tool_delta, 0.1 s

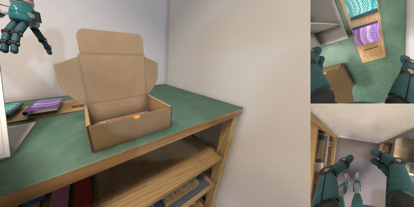R 384 94 59, 38 91 17, 64 -13 -76, 40, tips 0 -30 146, 12 28 146, -12 28 147. L -441 -17 473, -8 100 -1, -19 0 98, 126, tips 0 95 132, 12 -94 134, -12 -94 134. Base. Head 46 20. Camera 1066, 0 35 94, 100 0 0

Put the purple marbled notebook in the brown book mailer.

R501500499500500500501t500500500i500500500m500500500 L509513553501501486500t500501500i500500500m500499500 B500500500
